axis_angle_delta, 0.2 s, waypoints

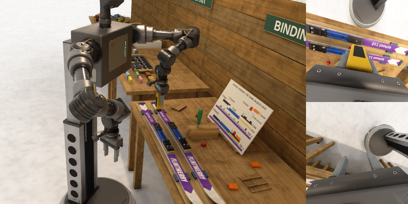R 282 -339 953, 0 0 -100, -95 31 0, 58. L 341 159 1050, -1 0 -100, -62 78 1, 42. Base. Camera 840 -1385 1836, -30 85 -44, 93 37 8

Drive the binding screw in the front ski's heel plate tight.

right position: 0.0 -0.1 -0.1; rotation: 0.17 -0.09 -0.98 0.9
left position: -0.1 -0.2 0.0; rotation: 0.95 -0.31 -0.08 0.5; gripper: 3.2
base: 0.0 0.0 0.0
